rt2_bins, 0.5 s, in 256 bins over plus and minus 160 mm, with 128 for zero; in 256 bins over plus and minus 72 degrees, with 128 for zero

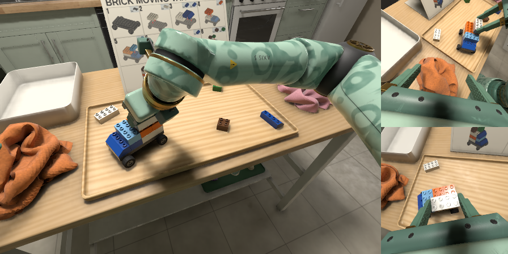R 556 -44 103, 56 24 -79, 39 -92 0, 62. L 562 232 150, 26 -56 -79, -91 -40 -1, 110. Base. Head -21 45. Camera 225 -29 380, 66 -25 -71, -35 -94 0

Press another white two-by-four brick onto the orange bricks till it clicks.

0 127 129 131 128 128 128 144 128 128 128 128 128 128 0 128 128 128 128 128
